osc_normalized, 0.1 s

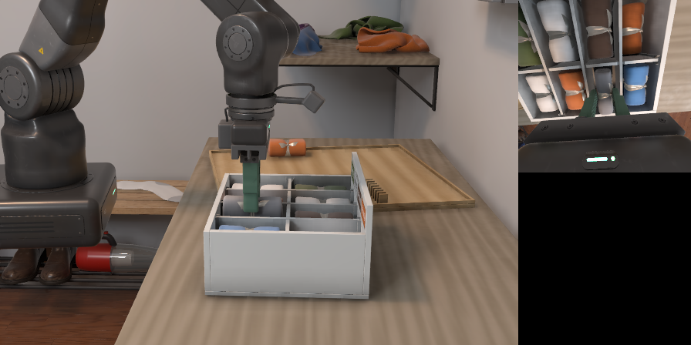R 420 -320 104, 0 0 -100, -13 -99 0, 28. Base. Camera 363 -1267 419, 7 96 -28, 100 -7 0

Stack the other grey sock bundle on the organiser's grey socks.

[0.003, 0.004, -0.025, 0.003, 0.004, 0.000, 0.31, 0.000, 0.000, 0.000]
